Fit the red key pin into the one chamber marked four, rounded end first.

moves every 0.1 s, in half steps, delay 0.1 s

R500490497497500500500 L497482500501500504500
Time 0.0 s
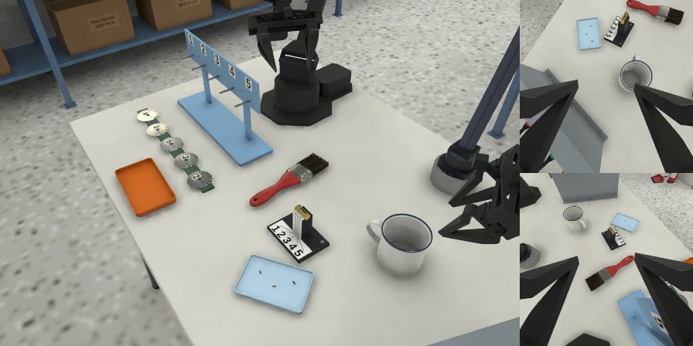C542 R509602442513566426402496480066 L559611351447581525551507586066

R497482489497492508500
R493470476497480520500
R485456453498464535500 L496482501
R479448432502450548500
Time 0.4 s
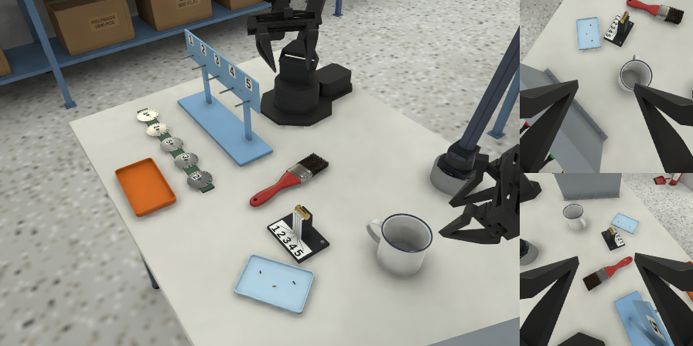C542 R508601441513567427404491474066 L559611351448582525551507586066

R471456406506436555500
R464470388510426560500
R463498372513418560500
R463526363516414557500
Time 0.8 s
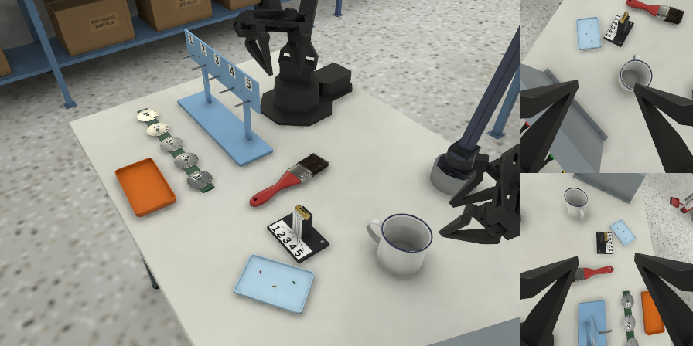C542 R503597427516576437427467441066 L559611351448582525551507586066

R467554357520412553500
R473574354519410548500
R477588352519408546500
R482596357513404543500
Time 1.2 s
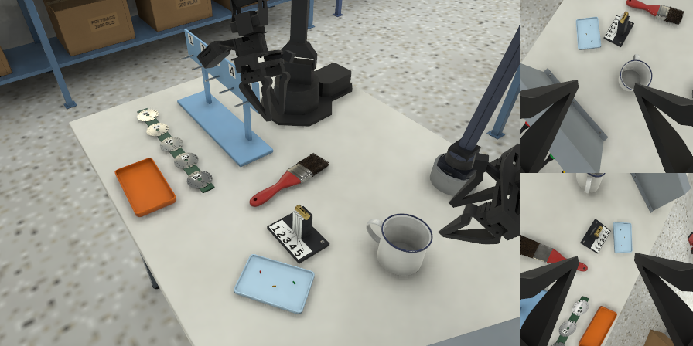C542 R498608405520588456476461411066 L559611351448582525551507586066

R484598362511404540500
R488594370506402538500
R491584378502402540500
R495572388498402538500
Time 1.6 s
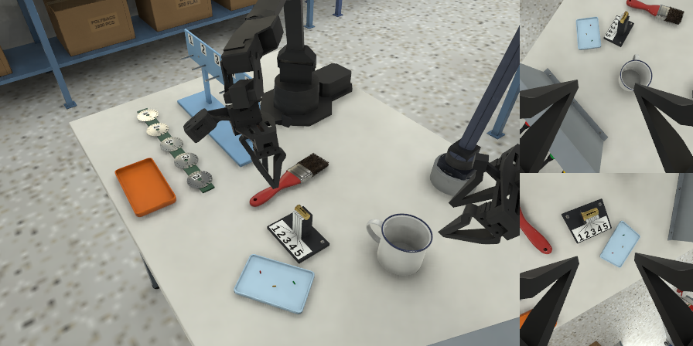C542 R495627384519595475535470412066 L559611351448582525551507586066

R498556400495402538500
R500542408492402538500
R500534417491400537500
R500530422491400537500
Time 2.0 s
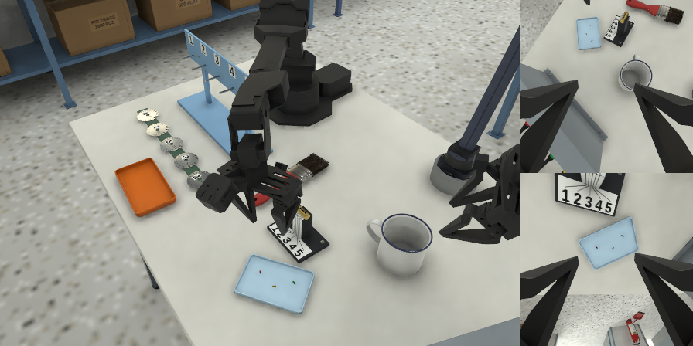C542 R494640368511598483582482446066 L559611351448582525551507586066

R500526434492408535500
R498522443494418531500
R498518455495432527500
R498516463495448521500
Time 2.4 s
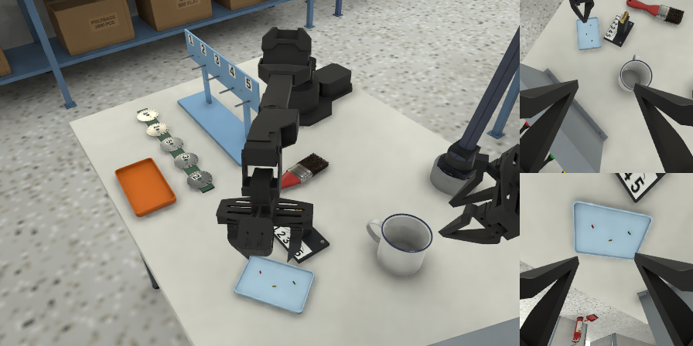C542 R494648359502599485600498496066 L559611351448582525551507586066

R493514473497468514500
R485510481496486507500
R483498488
R486494494
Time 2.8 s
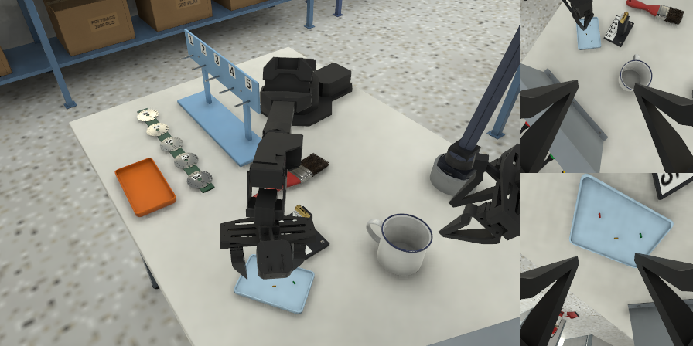C542 R493654356498599487599504514066 L559611351448582525551507586066

hold
hold
R492472494494500503460
R497456508497498500460
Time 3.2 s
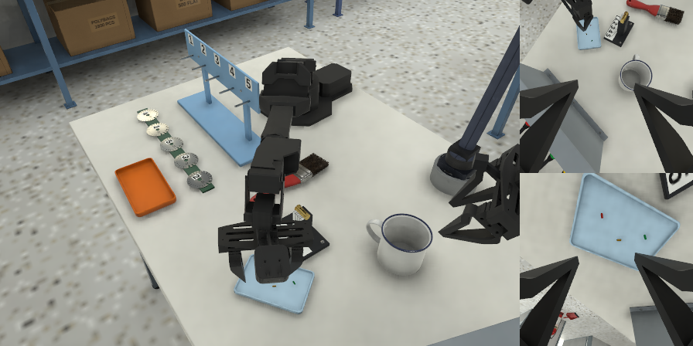C542 R492655356498599487599504514064 L559611351448582525551507586066

R502444526501496499460
R504440538501492499466
R501444544499490499500
R494468539497492500500
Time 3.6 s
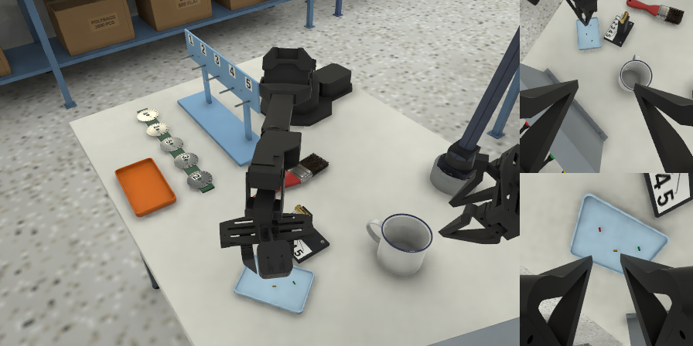C542 R493654360499600491599503517028 L559611351448582525551507586066

R487490527494494500500
R481500510494498500500
R482504495494500500500
R483500491
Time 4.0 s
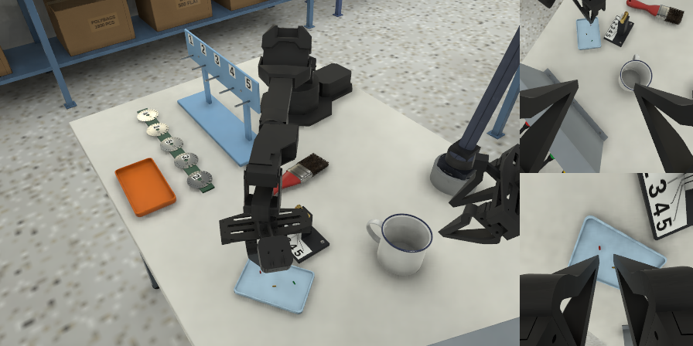C542 R492658365500600494598501520017 L559611351448582525551507586066

R489500491
R490494490
R493486490
hold
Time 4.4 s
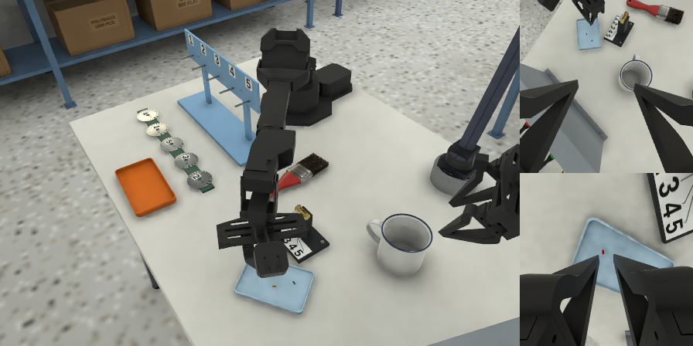C542 R491661365500600495598501520017 L559611351448582525551507586066

hold
R490486490496500501495
R489494491497502500500
R486496491
R486492491496502501500
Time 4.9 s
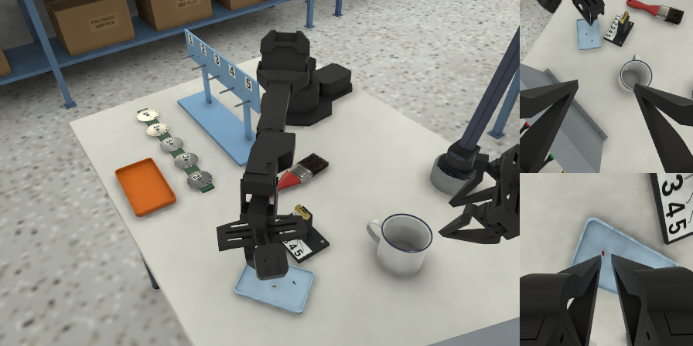C542 R491663365500600495598501520012 L559611351448582525551507586066

R487488490
R489484488
R489484488
R489484488496500501500
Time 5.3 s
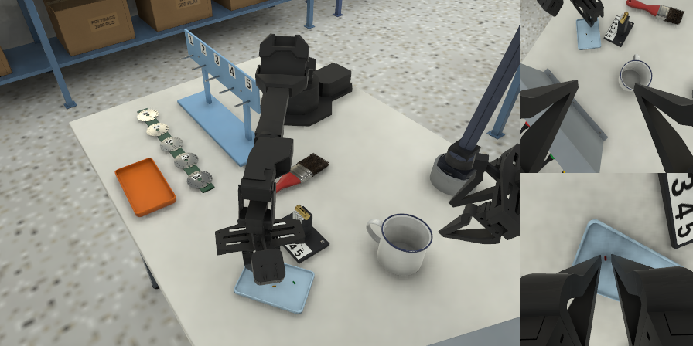C542 R490665365500600497598500520012 L559611351448582525551507586066

R490488490
R490492493
hold
R492492494
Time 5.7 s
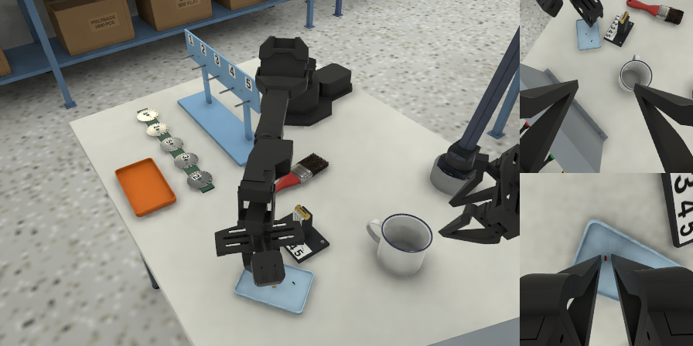C542 R490665365500600497598500520012 L559611351448582525551507586066

R492492497497502500500
R492492497
hold
R492492497497502500497
R492492497497502500497
R492492497499502501497
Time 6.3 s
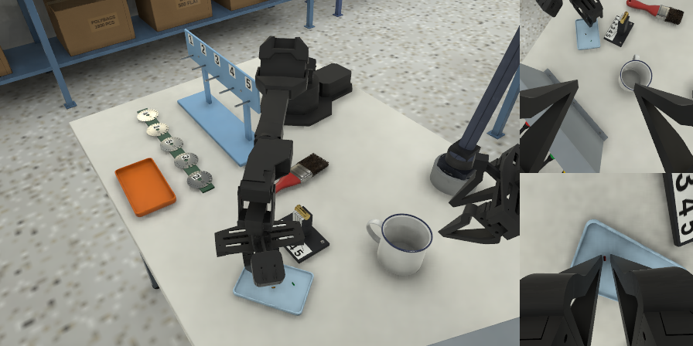C542 R490665365500600496598500520008 L559611351448582525551507586066

hold
R490488496496502501497
R489464491491502503500
R488440487489504503500
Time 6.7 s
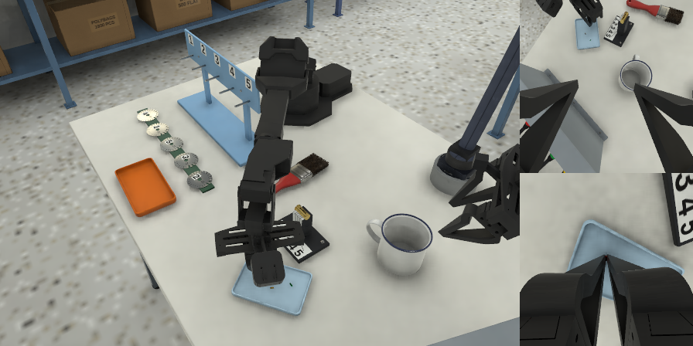C542 R490665365500600496598500520002 L559611351448582525551507586066

R488432487487520501505
R489428486486542500500
R488428484484570498500
R490434484486592497500
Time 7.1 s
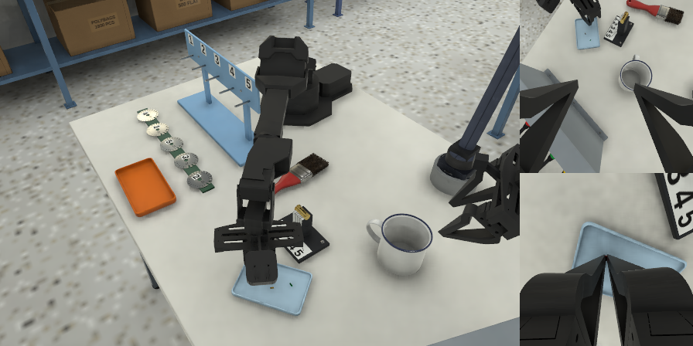C542 R490664365500600496600500506002 L559611351448582525551507586066

R492440486486606494500
R492444486486612494500
R492444486486612494500
R492446489489612494500
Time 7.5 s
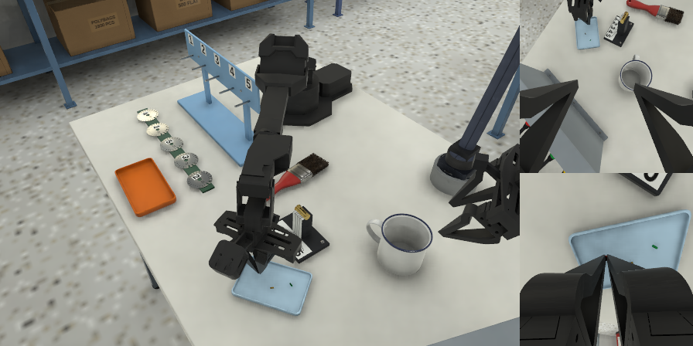C542 R490662364500600494585497448002 L559611351448582525551507586066

R492450491490612493500
R492450491490612493500
R493450490490612493500
R493450490489612494500
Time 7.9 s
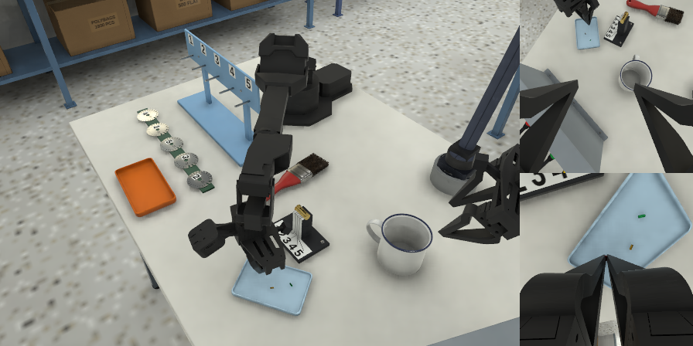C542 R490662364500600494535495407002 L559611351448582525551507586066

R492450489489612494500
R493454487489608494500
R495474491493592496500
R496494496496572496500
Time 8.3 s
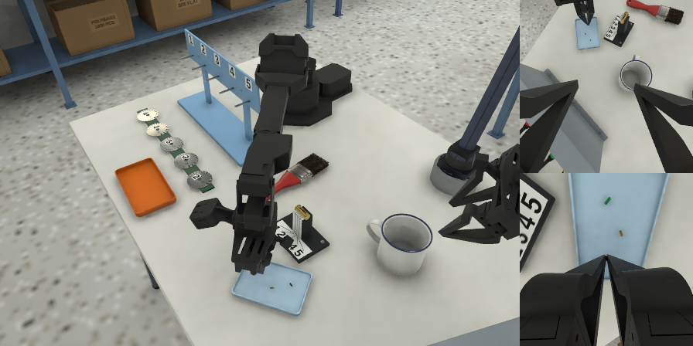C542 R489662364500600495472495404002 L559611351448582525551507586066

R496500496497546497500
R496504499
R496504499501510499500
R496500499500504500510
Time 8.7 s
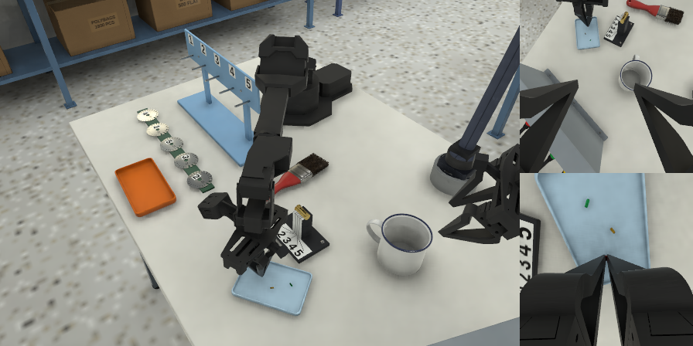C542 R489664364500600495449495414002 L559611351448582525551507586066

hold
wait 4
R495464491493502501500
R493440487487500501500
R490422487484490501500
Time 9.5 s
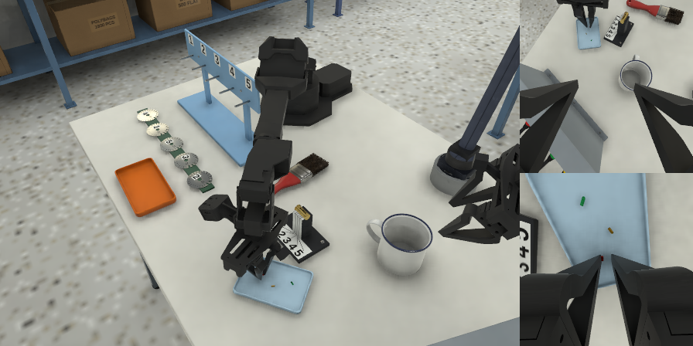C542 R489665365500600496448497415012 L559611351448582525551507586066

R488408487482476498520
R487406490477454494500
R487416496476434490500
R489426500473416487500
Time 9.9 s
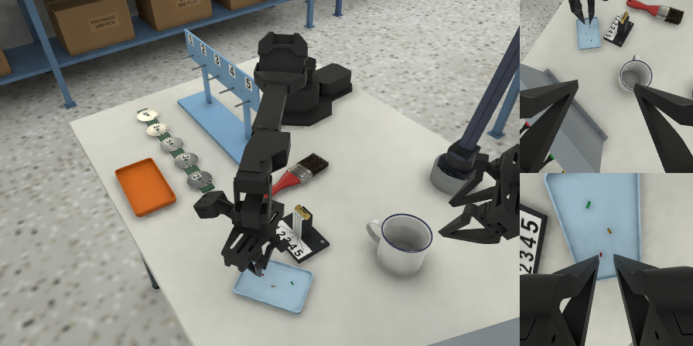C542 R489660364503600492460494409022 L559611351448582525551507586066

R492432500469406488500
R494434500463400488500
R496436499459400489500
R496440499455400491500
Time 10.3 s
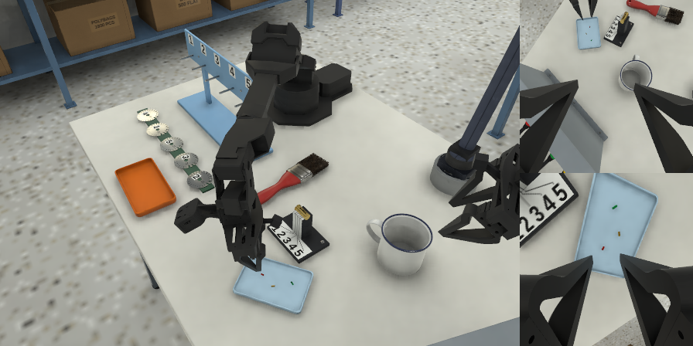C542 R489656365517598486511484402032 L559611351448582525551507586066

R496442499451402492500
R496442499445404495500
R497442500441408496500
R497444497436410500500
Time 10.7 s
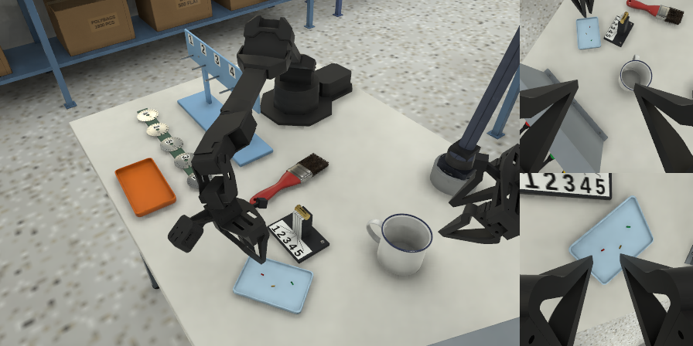C542 R489654366533592480561463430032 L559611351448582525551507586066

R497446497432412502500
R497448497428414503500
R496448499424418504500
R496450499419422508500
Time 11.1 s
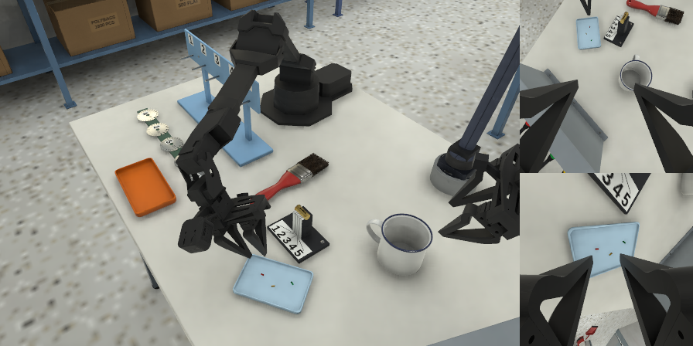C542 R489653366548584473584448486032 L559611351448582525551507586066

R494454497418426510500
R496472499416430511500
R497490500419434511500
R497496500422444511500
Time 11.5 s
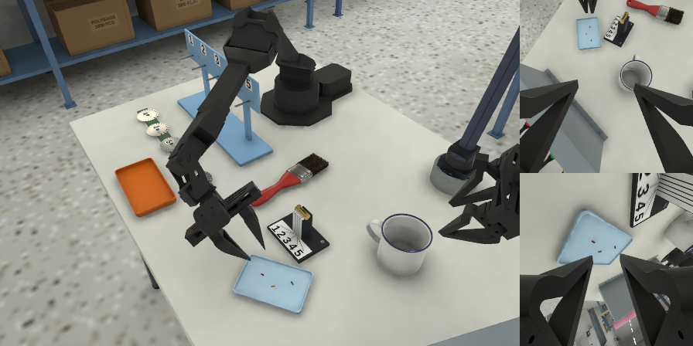C542 R489653367559572464578459547032 L559611351448582525551507586066

R497498497429454513500
R497500497440466510500
R499500493455474508500
R504500487470484504500
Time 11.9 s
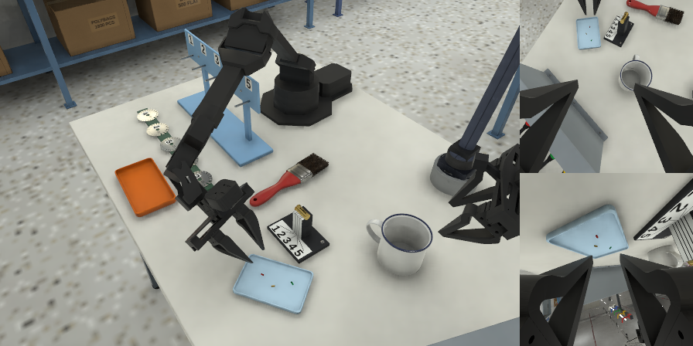C542 R489654367567561457560490580032 L559611351448582525551507586066

R510500482483490503500
R510496482
R509490480
R507486482
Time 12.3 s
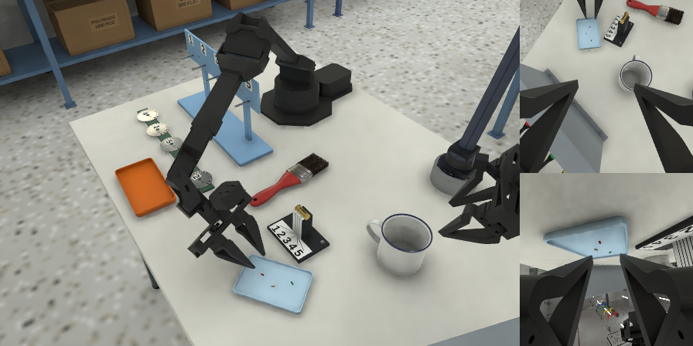C542 R490658367569557456554499584032 L559611351448582525551507586066

R506482483493498501500
R503480486
hold
hold
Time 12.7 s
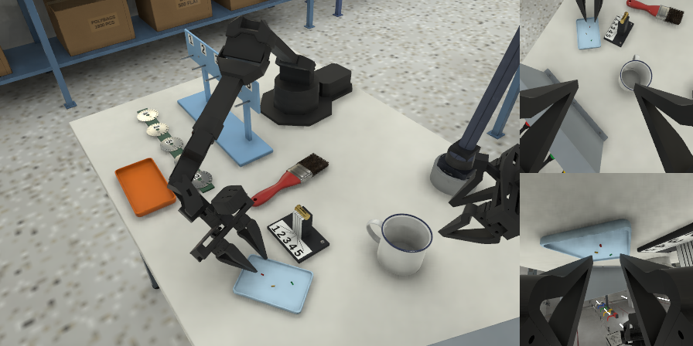C542 R491659366569557456554500584032 L559611351448582525551507586066

hold
R505480482493498501495
R506486477491496503500
R509490478493496501495
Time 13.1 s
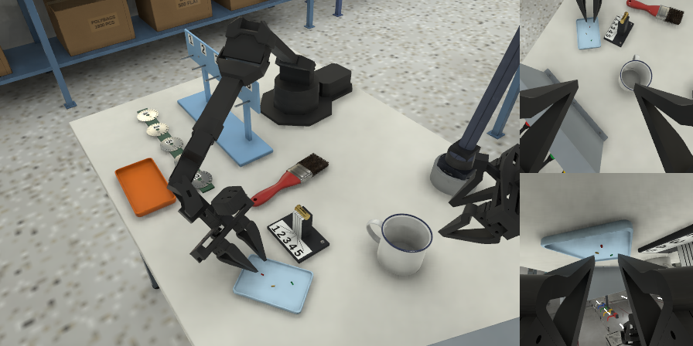C542 R491659365569557456553500585027 L559611351448582525551507586066

R509492480
R507490485494496503495
R506488486
R504488487496498501495
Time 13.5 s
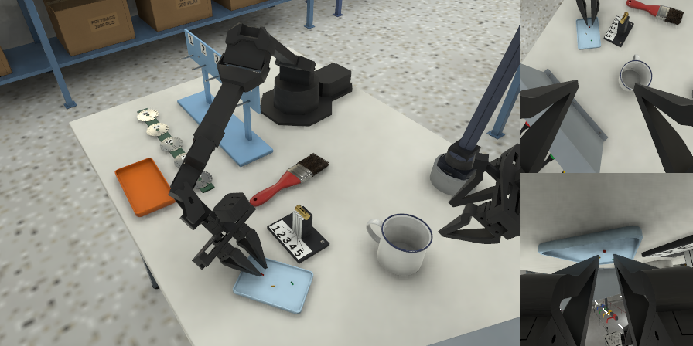C542 R492662364570557457552500585017 L559611351448582525551507586066

R503490489
R503492492497498500497
R504496496
R504498496
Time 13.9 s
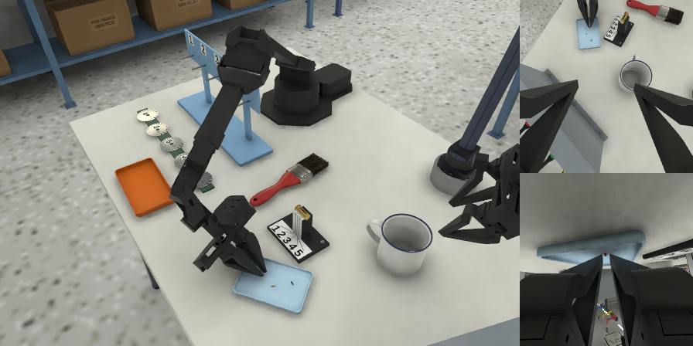C542 R492663364570557458552500585008 L559611351448582525551507586066

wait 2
R500464492493500504500
R496436487487500507500
R495430491
R494430497489500505500
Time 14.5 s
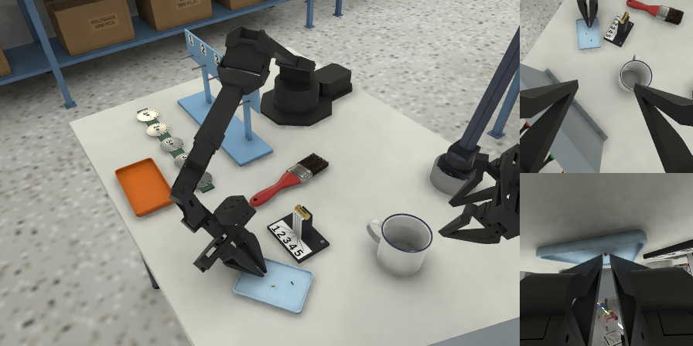C542 R492663363570557457552500585008 L559611351448582525551507586066

R493440498
R493456498494500503500
R492476497496500501500
R490492496497502500500
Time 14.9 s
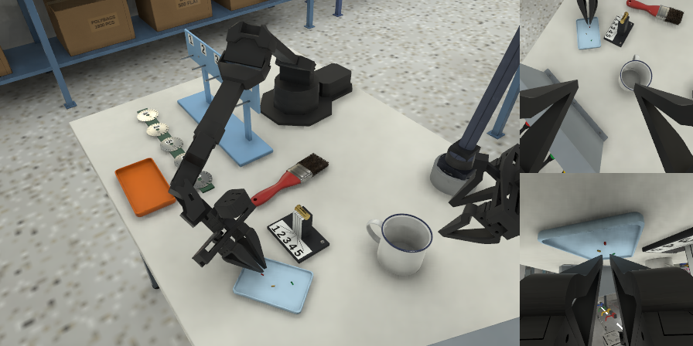C542 R492659364570557457552502586008 L559611351448582525551507586066

R489496491
R489500491497502500500
R489494491
R489490491496502501500
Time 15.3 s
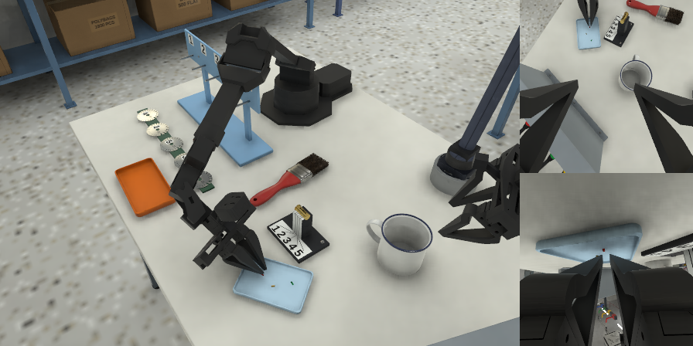C542 R492662364570557457552500586008 L559611351448582525551507586066

R490492493497502500500
R492496494499502501500
hold
hold
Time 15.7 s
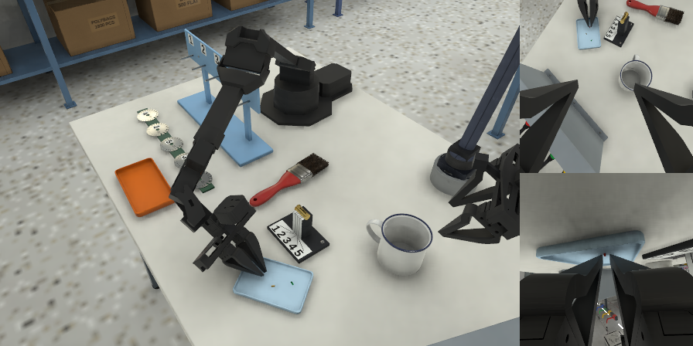C542 R492663364570557457552499585008 L559611351448582525551507586066

R493500498
R493504498
R493504498501500501500
R493504501501500501500
hold
R493504501
R492498500500500503500
R489470494494500506500
R486440488489500508500
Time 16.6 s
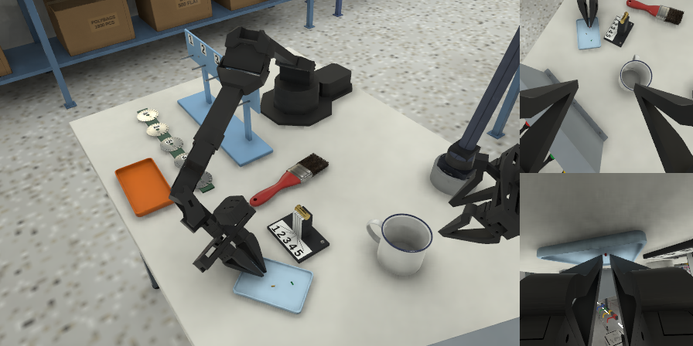C542 R492663364571556457552499585008 L559611351448582525551507586066

R489432491
R493432493489502505500
R494436494
R496450496
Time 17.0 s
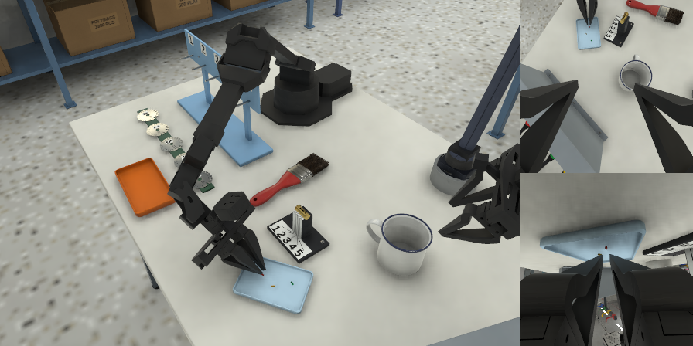C542 R492660364570557457552501586008 L559611351448582525551507586066

R494472494494502500500
R492486491496500501500
R492492491
R492496491497500500500
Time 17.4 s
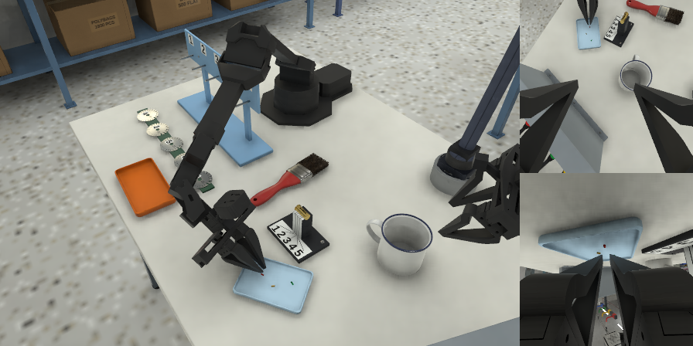C542 R492660364570557457552501585008 L559611351448582525551507586066

R492494491
R493492493
R492492494497502500500
R493496496
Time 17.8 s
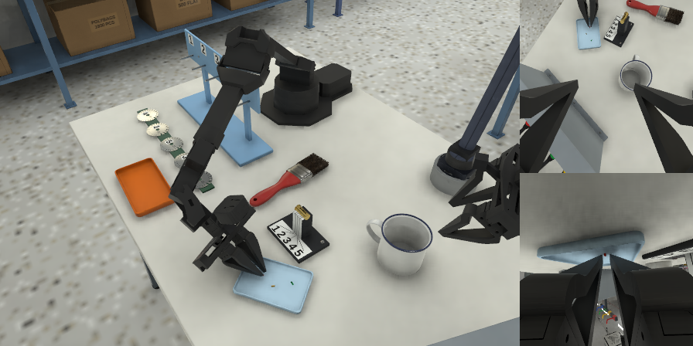C542 R492663364570557458552500586008 L559611351448582525551507586066

R493498496499502501500
hold
R493498498
hold
R493492498
R492464494493500504500
R490438490487500507500
R493432493
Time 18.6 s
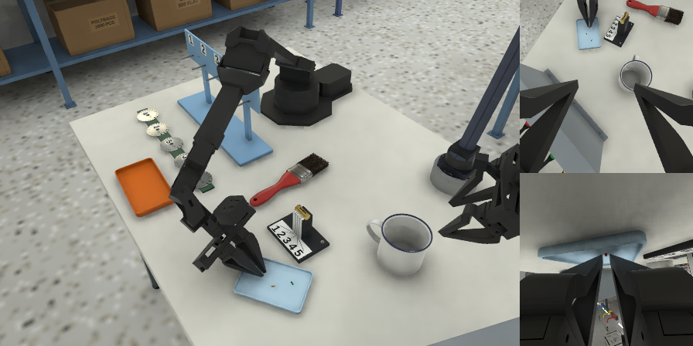C542 R492663364570557457552500585008 L559611351448582525551507586066

R494432497489500505500
hold
R494454497
R493474496496500501500
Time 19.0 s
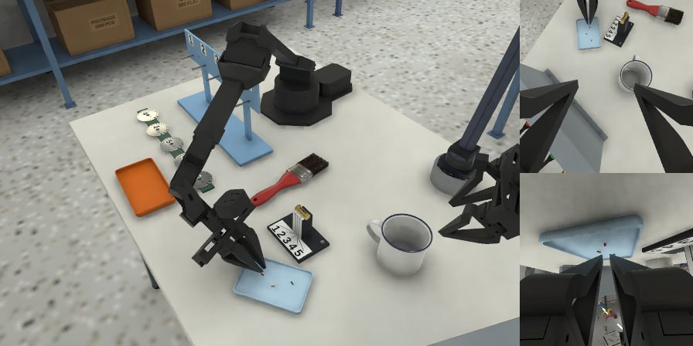C542 R492660364570557456552501585008 L559611351448582525551507586066

R492488494497502500500
R490494493
R489498491497502500500
R489494491
R489490491496502501500
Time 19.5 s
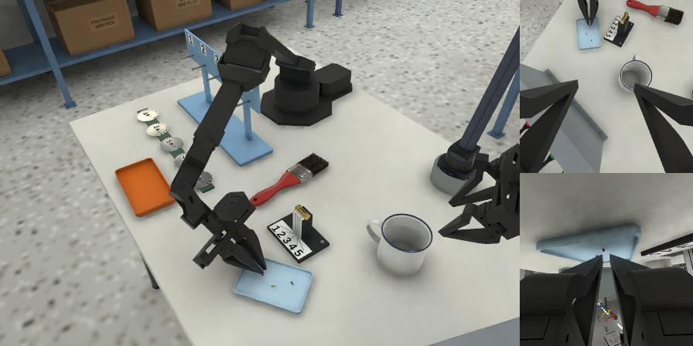C542 R492662364570557457552500585008 L559611351448582525551507586066

R490492493497502500500
R492496494499502501500
hold
hold
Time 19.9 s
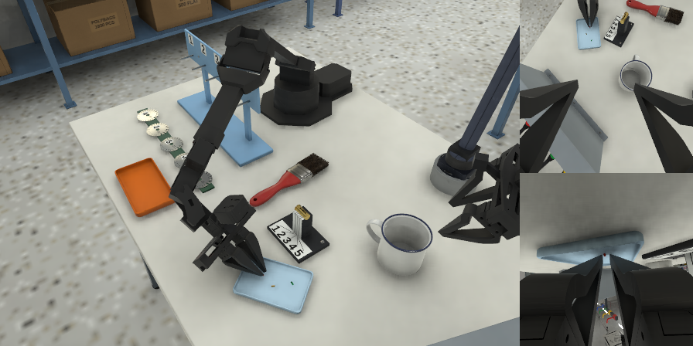C542 R492663364570557457552499585008 L559611351448582525551507586066

R490464490493500504500
R488434484487500507500
R486422483484500507500
R488418481
R488420481484502507500
R489436486
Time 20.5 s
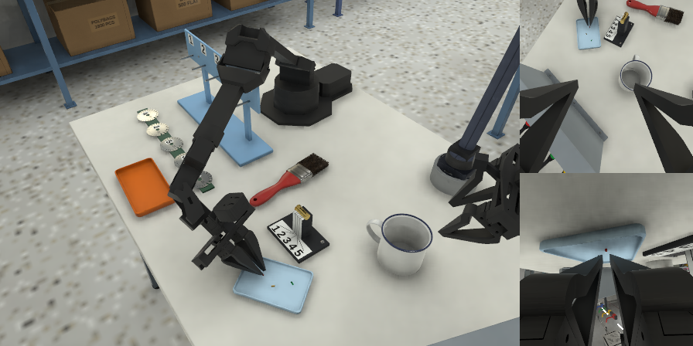C542 R492660363570557457552501586008 L559611351448582525551507586066

R490464490491502503500
R492490494497502500500
R494498497
R494502497499502499500
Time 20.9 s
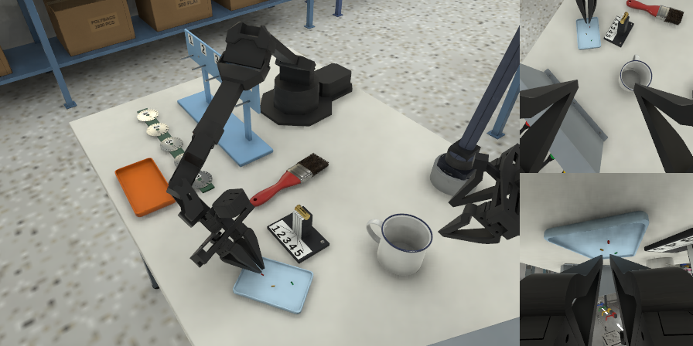C542 R491659363569557456552503585008 L559611351448582525551507586066

R494500497499502499500
R496500499
R494502500500500500500
R496502501500500500500
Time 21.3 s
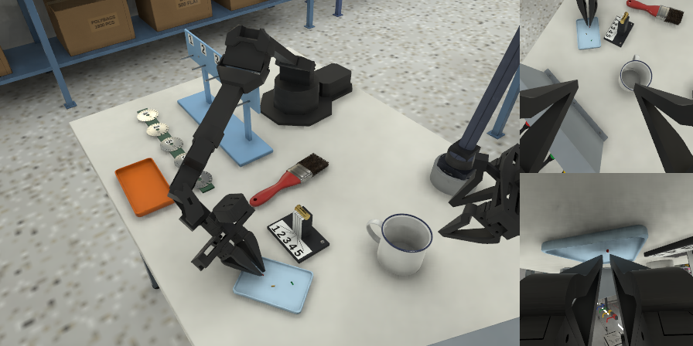C542 R491662363570557457552501585008 L559611351448582525551507586066

hold
R494496500
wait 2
R492464494494502503500
R489436488489502505500
R490430493
R493430496490500504500
